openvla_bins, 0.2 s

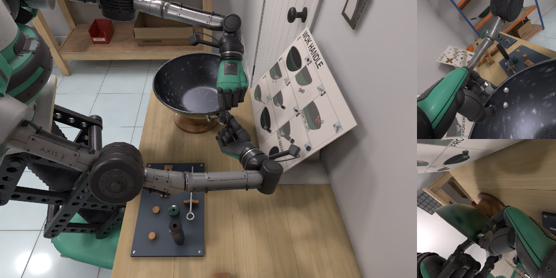R 53 -63 706, -45 -88 16, -13 24 96, 4, tips 14 33 125, 17 60 125, 6 44 73, -10 40 65, -21 39 58. L 41 -76 686, -1 81 59, 5 -59 81, 27, tips 16 -19 124, 15 -77 125, 6 -45 63, -10 -43 56, -22 -42 51. Base. Camera 646, -1 -62 -78

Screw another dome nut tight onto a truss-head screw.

128 128 128 128 128 128 11 128 128 128 128 128 128 128 127 129 128 128 128 128 128 128 128 128 128 128 128 128 31 129 127 128 128 128 128 128 128 128 128 128 128 128 128 128 128 128 128
